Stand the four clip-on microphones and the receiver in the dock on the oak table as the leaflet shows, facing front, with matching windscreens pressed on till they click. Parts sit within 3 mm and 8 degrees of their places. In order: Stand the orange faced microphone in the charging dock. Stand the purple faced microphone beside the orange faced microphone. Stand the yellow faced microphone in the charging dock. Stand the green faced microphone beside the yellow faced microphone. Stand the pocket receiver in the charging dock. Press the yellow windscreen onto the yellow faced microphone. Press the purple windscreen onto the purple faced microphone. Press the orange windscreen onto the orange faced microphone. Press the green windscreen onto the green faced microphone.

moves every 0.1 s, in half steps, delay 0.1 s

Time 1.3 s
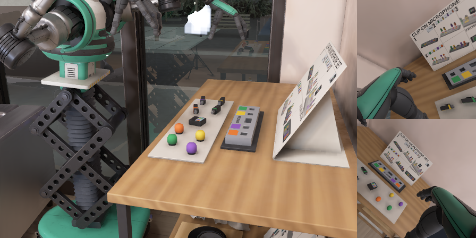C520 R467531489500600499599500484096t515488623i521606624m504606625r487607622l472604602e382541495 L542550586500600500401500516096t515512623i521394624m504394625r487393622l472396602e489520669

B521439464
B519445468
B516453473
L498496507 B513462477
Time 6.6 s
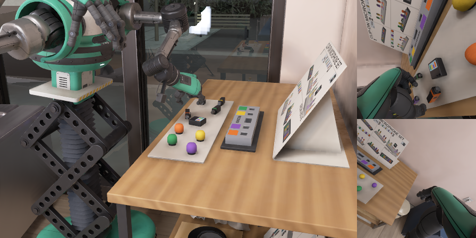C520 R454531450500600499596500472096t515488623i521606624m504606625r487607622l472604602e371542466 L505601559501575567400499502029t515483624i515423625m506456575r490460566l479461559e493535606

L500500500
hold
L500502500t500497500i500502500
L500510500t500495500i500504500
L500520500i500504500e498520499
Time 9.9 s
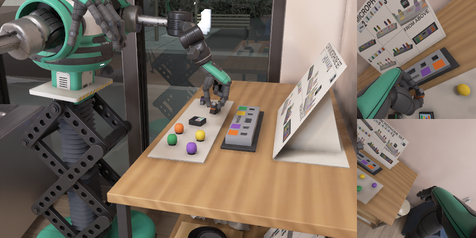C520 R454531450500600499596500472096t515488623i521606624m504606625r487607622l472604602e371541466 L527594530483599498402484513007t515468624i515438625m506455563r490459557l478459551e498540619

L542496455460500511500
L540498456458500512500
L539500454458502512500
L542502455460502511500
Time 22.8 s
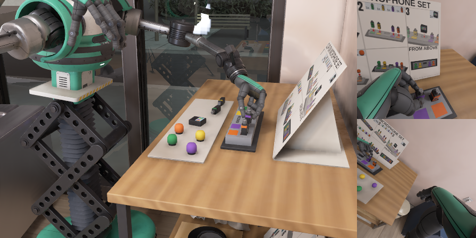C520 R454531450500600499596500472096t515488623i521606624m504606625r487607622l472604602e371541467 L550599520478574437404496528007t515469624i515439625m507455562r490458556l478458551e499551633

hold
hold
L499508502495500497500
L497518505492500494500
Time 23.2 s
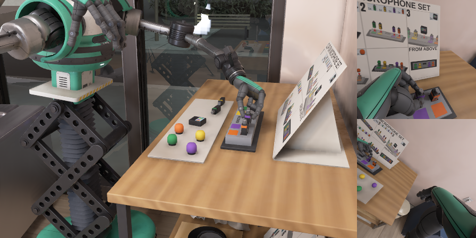C520 R454531450500600499596500472096t515488623i521606624m504606625r487607622l472604602e371541467 L550599520479573435404498529007t515469624i515439625m507455562r490458556l478458551e499552634

L498522507492500494500
L499516502495500495500
L499510502
L500504500498500499500
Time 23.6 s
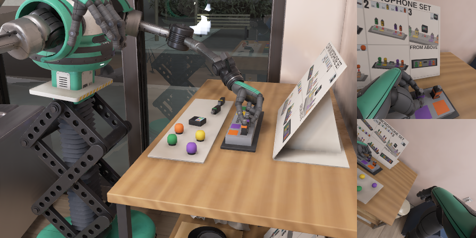C520 R454531450500600499596500472096t515488623i521606624m504606625r487607622l472604602e371541467 L550603521481571432404502529007t516469624i515439625m507455562r490458556l478458551e498555635

L500502500
hold
Lt500490497i502509497r500499500
L500500500t500497499i501503499
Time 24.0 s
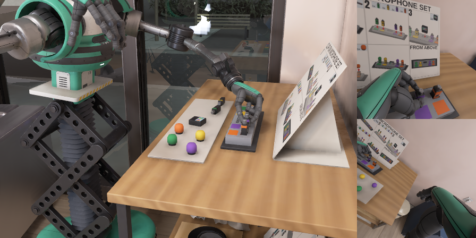C520 R454531450500600499596500472096t515488623i521606624m504606625r487607622l472604602e371541467 L550603521481571432404502529007t516469624i516439625m507455562r490458556l478458551e498555636

L500498500t500501500i500499500r500501500
L502496499t500501500i499499500r500501500
L500492500t500502500i499498500
L500486500t500502500i500498500
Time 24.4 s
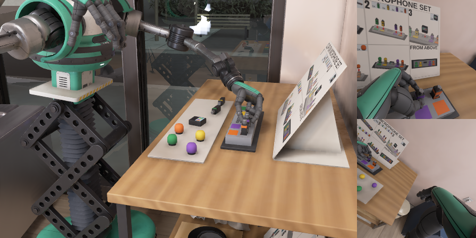C520 R454531450499600499596500472096t515488623i521606624m504606625r487607622l472604602e371541467 L550602521481571432404502529011t516471624i515437625m507455562r490458556l478458551e498555636

L499478502502500499500t500506500i500494500m500500502r500500501l500501501
L497474513506500498500t500511500i500488500r500502503l500501503
L493474529511500495500t500510500i500489500m500502507r500501506l501503504
L492480546521500492500m500502508r500501504l501502505
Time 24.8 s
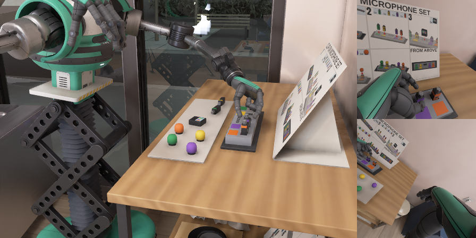C520 R454531450500600499596500472096t515488623i521606624m504606625r487607622l472604602e371541467 L549598524482574435404503529025t515480624i515426625m507455565r490460559l478460553e499552639

L491486557528500490500i500497500m500501508r500500503
L488492561534502489500m499500505r500500502
L487496559538502487500r500500502l500500502
L487498559540502487500r500500502
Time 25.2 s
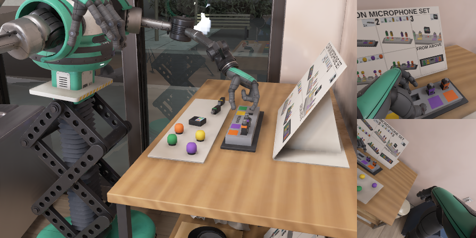C520 R454531450500600499596500472096t515488623i521606624m504606625r487607622l472604602e371541467 L547596536489587453405504530028t515483624i515423625m506457573r490460563l479461557e500545646

L487498558540502489500m500500501r500500502l500500502
L487498559542502488500t500501500r500500502
L487500559542502486500r500500502l500500502
L487500559540502487500
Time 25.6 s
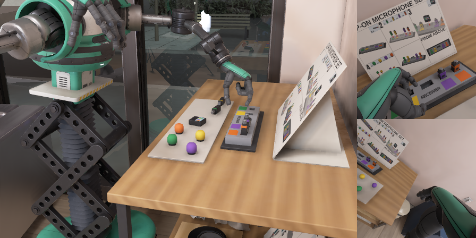C520 R454531450499600499596500472096t515488623i521606624m504606625r487607622l472604602e371541467 L545596549497598479405504531029t515484624i515423625m506457574r490460565l478461559e501539649

L487502559540502489500
L487502559540502489500
L487506559542502486500
L487506558542502486500
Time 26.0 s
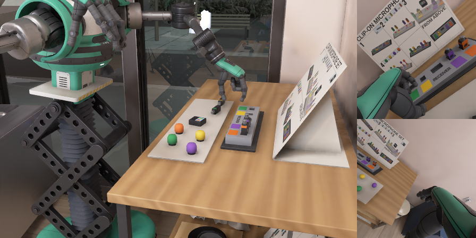C520 R454531450499600499596500472096t515488623i521606624m504606625r487607622l472604602e371541467 L543597562505600506406503533029t515484624i515423625m506457574r490460566l478461560e501534651

L487506558542502486500
L487506558540500487500e500474492
L489508557540500487500
L489508559540500489500
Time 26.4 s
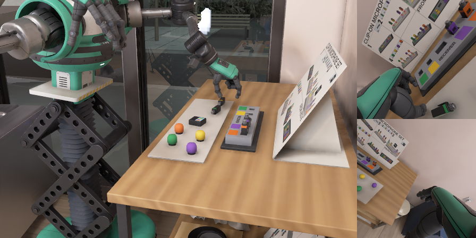C520 R454531450500600499596500472096t515488623i521606624m504606625r487607622l472604602e371541467 L541598575515593533406503534029t515484624i515423625m506457574r490460566l478461560e501529650

L487510559540502489500
L487510559538502487500
L489514557536500488500
L489516551527500493500
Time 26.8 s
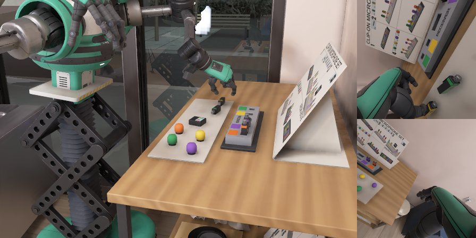C520 R454531450499600499596500472096t515488623i521606624m504606625r487607622l472604602e370541467 L538600588522580556407501536029t515484624i515423625m506457574r490460566l478461560e501527649

L493514541517500495500
L495508526
L499502511504500499500
hold
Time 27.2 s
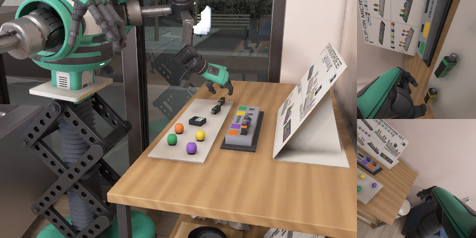C520 R454531450500600499596500472096t515488623i521606624m504606625r487607622l472604602e370541467 L537602594524575562407500536029t515484624i515423625m506457574r490460566l478461560e500527650

hold
hold
hold
L498510501t500495500i500504500
L498520501501500502500
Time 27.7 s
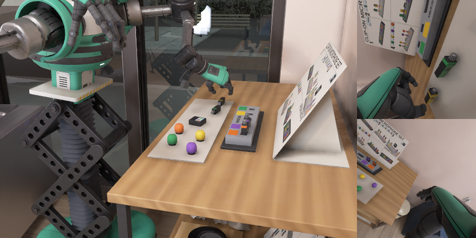C520 R454531450500600499596500472096t515488623i521606624m504606625r487607622l472604602e370541467 L537602594524575562407500536029t515484624i515423625m506457574r490460566l478461560e500528649

L498530501i500504500
L501532502t500497500i500504500
L499532502501500502500t500497500
L498526501i500504500
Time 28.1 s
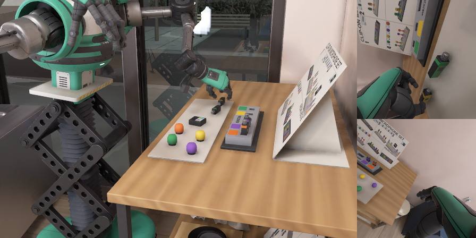C520 R454531450500600499596500472096t515488623i521606624m504606625r487607622l472604602e370541467 L537608594523574563407499536021t516479624i515428625m506457574r490460566l478461560e501531648

L498518499t499497500i499504500
L500510500t499497500
Lt500497500i500504500
Lt500497500i500504500
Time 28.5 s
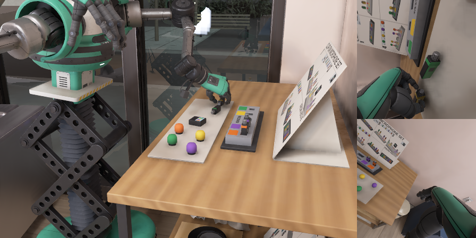C520 R454531450500600499596500472096t515488623i521606624m504606625r487607622l472604602e370541467 L537611594523574563407498536016t515475624i515432625m506457574r490460566l478461560e501532647

L500500500t500497500i500504500
Lt500497500i500504500
Lt500497500i500504500
Lt500497500i500505500
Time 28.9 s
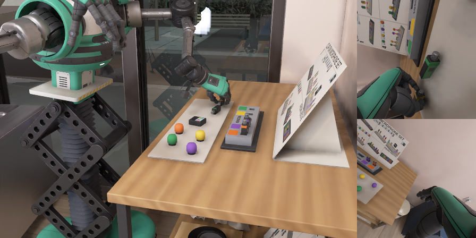C520 R454531450500600499596500472096t515488623i521606624m504606625r487607622l472604602e370541467 L537611594523574563407498536011t515472624i515436625m506457574r490460566l478461560e501532647

Lt500496500i501505500
L500498500t500499500i500502500
L501486498t501493498i501507497m500500499r500500499l501500498
L503472495496498501500t501488496i502512495m500500497r500500497
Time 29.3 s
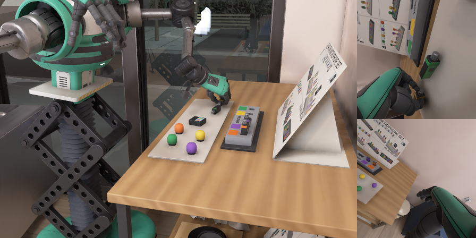C520 R454531450500600499596500472096t515488623i521606624m504606625r487607622l472604602e370541467 L537611594523574563407498536009t515471625i515438626m506457574r490460566l478461560e501532647

L508460490489498505500t501486496i502513495l501499497
L512458482480496510500t501486496m500500497r500500497
L516460477471496514500m500500497r500500497l501500497
L519464472465494516500m500500497r500500497l500500498
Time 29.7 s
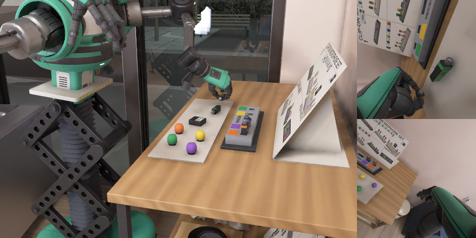C520 R454531450500600499596500472096t515488623i521606624m504606625r487607622l472604602e370541467 L539604591518581555406498534007t515470624i516440625m506457571r490460563l479460557e500528652

L521468469463494516500m500500497r500500497l500500498
L522472467463494516500m500500497r500500497l500500498
L522476467464494518500
L524478466464494518500m500500497r500499498l500499498
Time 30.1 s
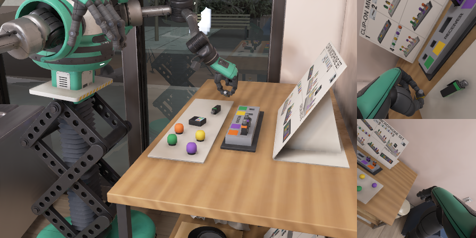C520 R454531450500600499596500472096t515488623i521606624m504606625r487607622l472604602e370541467 L543598584506594533405495531007t515470624i516440625m506456567r490460559l479461554e499528657

L523480465463494516500
L523484465463494516500m500500497r499499498l500499498
L523488465463494516500
L525490462461494517500
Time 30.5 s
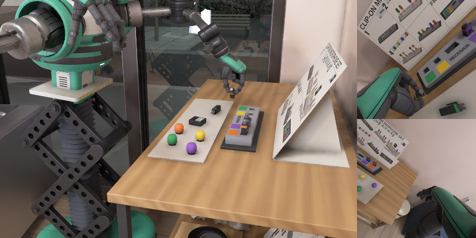C520 R454531450500600499596500472096t515488623i521606624m504606625r487607622l472604602e370541467 L547595575493599508405491529007t515470624i516440625m506456564r490459557l479459552e499531659

L525490462461494517500t502486496m500499499r500498499l500499499
L525492462464494518500
L523496463464494518500
L522498461463494516500
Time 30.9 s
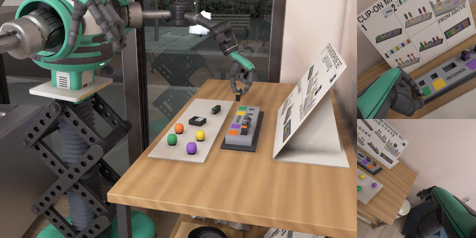C520 R454531450500600499596500472096t515488623i521606624m504606625r487607622l472604602e370541467 L552593567481597482405486527008t515470624i516440625m506455563r490457556l478458551e499535658

L523500463461494517500
L525502462461494517500
L525506462463494516500
L522508461467494515500
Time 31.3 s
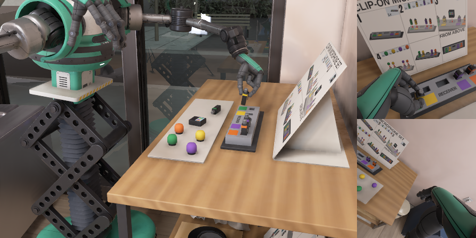C520 R454531450500600499596500472096t515488623i521606624m504606625r487607622l472604602e370541467 L556593558472585456405482527008t515470624i516440625m506455563r490457556l478458551e499542656

L519512464474494511500
L516514469483496507500
L509510481490498503500
hold
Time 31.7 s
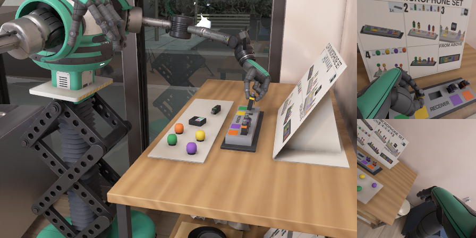C520 R454531450500600499596500472096t515488623i521606624m504606625r487607622l472604602e370541467 L560595550467575443406480528008t515470624i516440625m506455563r490457556l478458551e499547651

hold
hold
hold
L498506501508504498500
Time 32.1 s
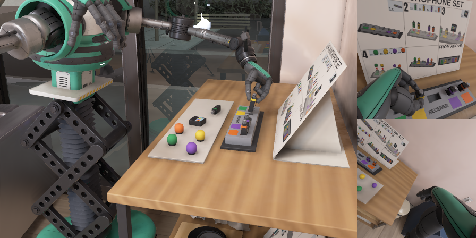C520 R454531450500600499596500472096t515488623i521606624m504606625r487607622l472604602e370541467 L560595550468575442406480528008t515470624i516440625m506455563r490457556l478458551e499547651

L498512499513506496500
L498512499512506497500
L499508498
L501504498
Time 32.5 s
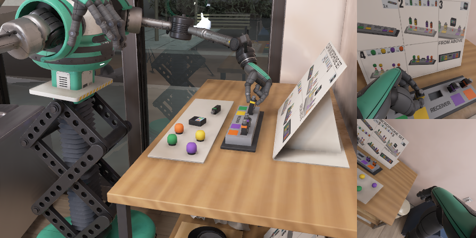C520 R454531450500600499596500472096t515488623i521606624m504606625r487607622l472604602e370541467 L560597550467579448407480529008t515470624i516440625m506455563r490457556l478458551e500547648

L503502495
L499502498493498496500
L497502505487498489500
L493506512484498486500
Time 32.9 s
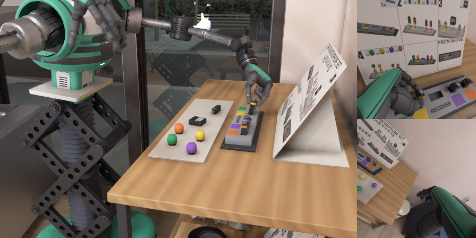C520 R454531450500600499596500472096t515488623i521606624m504606625r487607622l472604602e370541467 L560598549469578446406483529008t515470624i516440625m506455563r490457556l478458551e499548650

L491506513481498484500
L494504508
L497502503495500495500
hold
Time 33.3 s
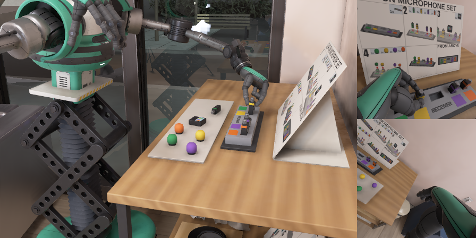C520 R454531450500600499596500472096t515488623i521606624m504606625r487607622l472604602e370541467 L559599551476575438405494530008t516470624i516440625m506455563r490457556l478458551e498550656

L500500500
L501500502498500501500
L499508504495500497500
L497516505492500494500
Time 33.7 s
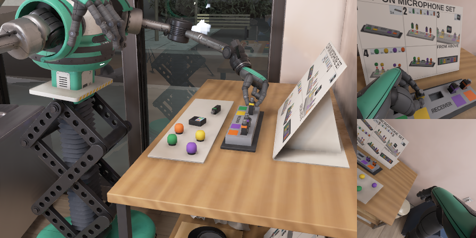C520 R454531450500600499596500472096t515488623i521606624m504606625r487607622l472604602e370541467 L559599551476574438405495530008t516470624i516440625m506455563r490457556l478458551e497551657

L495520504492500494500
L497518503493500496500
hold
hold
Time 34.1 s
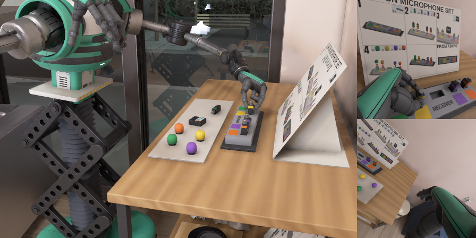C520 R454531450500600499596500472096t515488623i521606624m504606625r487607622l472604602e370541467 L559603552479572434405500530008t516470624i516440625m506455563r490457556l478458551e496554658

hold
L500500500t500489497i501509497
L500498500t500496499i500503499
L500496500t500501500i500499500
L500494500t500502500i500499500
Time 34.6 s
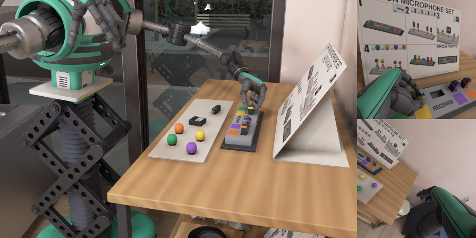C520 R454531450500600499596500472096t515488623i521606624m504606625r487607622l472604602e370541467 L559602552479572434405500530009t516471624i515438625m506455563r490457556l478458551e496554659

L500486500t500502500i500499500
L500478500t500502500i500498500
L498468501505500496500t500505500i500494500m500500502r500501501l500501501
L494464502511502495500t500511500i500488500r500501502
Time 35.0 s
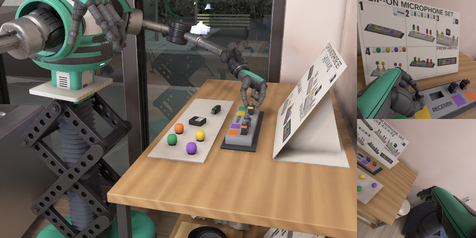C520 R454531450499600499596500472096t515488623i521606624m504606625r487607622l472604602e370541467 L559599552479573434405500530013t515474624i515436625m506455563r490457556l478459551e497552659

L488462503521502492500i500488500m500501507r500502506l500501504
L483464507528502488500m500500506r500501504l501501504
L478468510533504485500i500496500m500500506l501501506
L474472511537504484500m500500505r500502503
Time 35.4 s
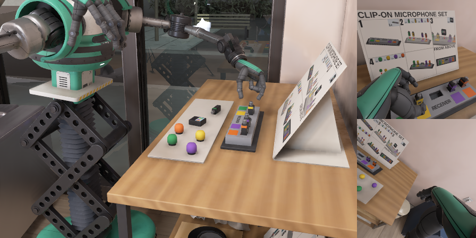C520 R454531450499600499596500472096t515488623i521606624m504606625r487607622l472604602e370541467 L556592553484584449405502532029t515483624i515424625m506456570r490459561l478460555e498544660

L470478512539504483500r500502503l500501504
L468482513539504483500r500501503l500500502
L466488513539504485500r500500502
L466492513539504485500e505462482
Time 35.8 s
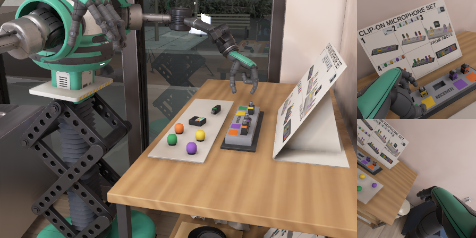C520 R454531450499600499596500472096t515488623i521606624m504606625r487607622l472604602e370541467 L550589557494596473406504535029t515484624i515423625m506456574r490461564l478461559e499537658

L464496514537504484500r500499501
L464498514537504484500r500499501
L464504514539504485500
L466506513539504485500
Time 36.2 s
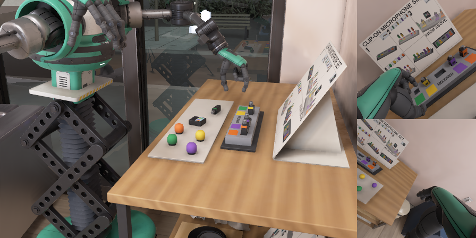C520 R454531450499600499596500472096t515488623i521606624m504606625r487607622l472604602e370541467 L543589561504600500408504539029t515484624i515423625m506456574r490460566l478461559e500531654

L466510513539504483500
L466514513539504483500
L468516511537504484500
L468520511537504486500
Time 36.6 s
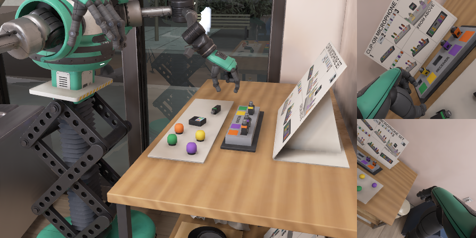C520 R454531450499600499596500472096t515488623i521606624m504606625r487607622l472604602e370541467 L537591565516595526409504542029t515484624i515423625m506456574r490460566l478461559e501528647

L470524510539504485500
L472528510539504485500
L475530509535504484500
L479532508531502485500
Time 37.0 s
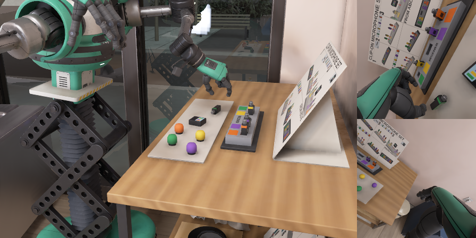C520 R454531450499600499596500472096t515488623i521606624m504606625r487607622l472604602e370541467 L532596567527583549411502546029t515484624i515423625m506456574r490460566l478461559e501527636

L483534507526502489500
L487532506517502493500
L493520504
L499506502502500499500
